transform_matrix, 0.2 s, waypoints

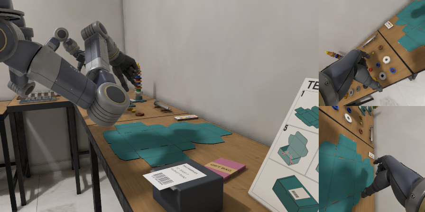R 470 25 970, 39 -23 -89, 55 84 2, 72, tips 15 -12 123, 15 105 124, 6 44 74, -10 40 66, -21 39 60. L 371 443 983, 0 0 -100, -100 0 0, 72, tips 15 12 123, 15 -105 124, 6 -44 75, -10 -40 66, -21 -39 60. Base. Camera 188 -967 1095, 36 91 -20, 93 -37 -3
right matrix: -0.743 0.548 0.386 0.470 0.497 0.837 -0.231 0.025 -0.449 0.020 -0.893 0.970; gripper: 0.072; thumb: 0.015 -0.012 0.123; index: 0.015 0.105 0.124; middle: 0.006 0.044 0.074; ring: -0.010 0.040 0.066; little: -0.021 0.039 0.060
left matrix: 0.000 -1.000 -0.002 0.371 -1.000 0.000 -0.002 0.443 0.002 0.002 -1.000 0.983; gripper: 0.072; thumb: 0.015 0.012 0.123; index: 0.015 -0.105 0.124; middle: 0.006 -0.044 0.075; ring: -0.010 -0.040 0.066; little: -0.021 -0.039 0.060
base: 0.000 0.000 0.000

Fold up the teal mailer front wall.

right matrix: -0.612 0.734 0.293 0.453 0.712 0.673 -0.200 -0.022 -0.344 0.086 -0.935 0.906; index: 0.015 0.106 0.124; ring: -0.010 0.041 0.066
left matrix: 0.000 -1.000 -0.001 0.371 -1.000 0.000 -0.001 0.444 0.001 0.001 -1.000 0.982; index: 0.015 -0.106 0.124; middle: 0.006 -0.044 0.074
base: 0.000 0.001 0.000
